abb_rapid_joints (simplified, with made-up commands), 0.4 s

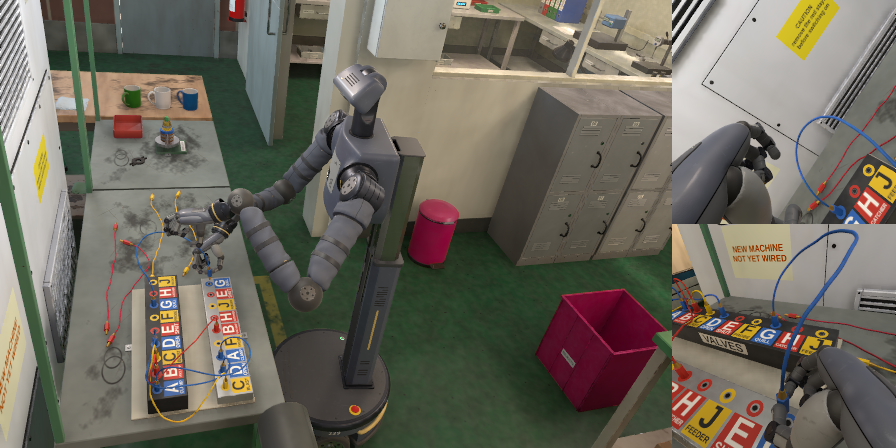R joints 31 3 -52 87 31 -49 49, 499 182 71, -18 64 -74, 95 30 2, 2, tips 22 34 106, 19 57 108, 6 45 62, -10 43 56, -22 42 51. L joints 35 42 -24 122 24 -82 23, 579 254 255, 37 17 -91, -92 21 -33, 35, tips 16 -12 111, 15 -81 112, 6 -44 74, -10 -40 66, -22 -40 59. Torso joints 780. Base. Camera 430 1573 1237, -18 -81 -55, -98 12 14
T_ROB_R: MoveAbsJ [30.7,2.9,-51.8,87.2,30.9,-49.5,49.3], v10, fine, tool0;
T_ROB_R: g_MoveTo 2.2;
T_ROB_R: Set_thumb [21.7,33.5,106.4];
T_ROB_R: Set_index [18.9,56.8,107.5];
T_ROB_R: Set_middle [6.3,44.7,62.5];
T_ROB_R: Set_ring [-10.4,42.9,55.8];
T_ROB_R: Set_little [-22.0,41.9,51.1];
T_ROB_L: MoveAbsJ [35.0,41.7,-24.0,122.1,23.7,-81.7,22.7], v10, fine, tool0;
T_ROB_L: g_MoveTo 35.3;
T_ROB_L: Set_thumb [15.5,-12.2,110.6];
T_ROB_L: Set_index [15.2,-81.3,111.7];
T_ROB_L: Set_middle [6.4,-43.7,74.1];
T_ROB_L: Set_ring [-9.8,-40.1,65.9];
T_ROB_L: Set_little [-21.8,-39.5,59.1];
Set_torso [780.3];
Set_base [0.0,0.0,0.0];

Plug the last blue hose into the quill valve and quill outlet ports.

T_ROB_R: MoveAbsJ [30.4,3.0,-52.1,87.3,29.8,-49.1,49.2], v10, fine, tool0;
T_ROB_R: g_MoveTo 0.0;
T_ROB_R: Set_thumb [20.7,43.5,100.4];
T_ROB_R: Set_index [20.5,47.6,102.3];
T_ROB_R: Set_middle [6.3,44.7,62.4];
T_ROB_R: Set_ring [-10.6,43.2,55.5];
T_ROB_R: Set_little [-21.6,41.9,51.2];
T_ROB_L: MoveAbsJ [35.0,41.8,-23.8,122.0,23.9,-81.6,22.6], v10, fine, tool0;
T_ROB_L: g_MoveTo 35.5;
T_ROB_L: Set_thumb [15.4,-11.5,110.5];
T_ROB_L: Set_index [15.0,-82.2,111.9];
T_ROB_L: Set_middle [5.7,-43.7,74.3];
T_ROB_L: Set_ring [-9.9,-40.1,65.7];
T_ROB_L: Set_little [-21.5,-39.7,58.6];
